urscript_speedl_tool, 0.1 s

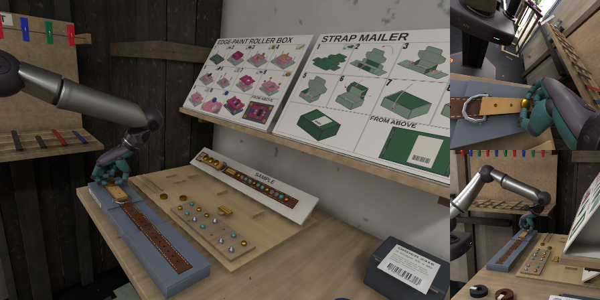R -317 368 720, 0 100 0, -98 0 -20, 8, tips 17 30 106, 18 63 108, 7 43 71, -10 40 62, -21 39 57. Base. Camera 402, 2 30 95, 100 -8 0

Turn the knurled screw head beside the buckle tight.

speedl(in_tool([0.004, -0.002, -0.001, -0.07, -0.03, 1.96]), a=5)
rq_move(255)
set_thumb([0.000, 0.000, 0.000])
set_index([0.000, 0.000, 0.000])
set_middle([0.000, 0.000, 0.000])
set_ring([0.000, -0.001, -0.015])
set_little([0.000, 0.000, 0.000])
set_base([0.000, 0.000, 0.00])
